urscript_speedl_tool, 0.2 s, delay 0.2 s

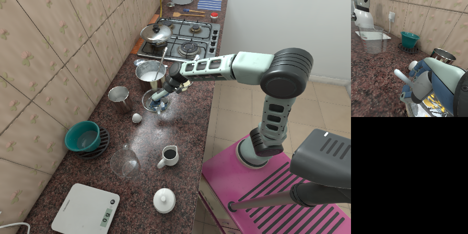R -92 664 457, -3 90 -44, -99 -10 -14, 15, tips 14 20 90, 15 58 92, 5 37 62, -9 34 53, -18 33 48. Camera 742, -1 85 53, 100 1 0

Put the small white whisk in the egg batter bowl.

speedl(in_tool([-0.003, 0.000, -0.038, 0.00, 0.00, 0.00]), a=5)
rq_move(206)
set_thumb([0.000, 0.000, 0.000])
set_index([0.000, 0.000, 0.000])
set_middle([0.000, 0.000, 0.000])
set_ring([0.000, 0.000, 0.000])
set_little([0.000, 0.000, 0.000])
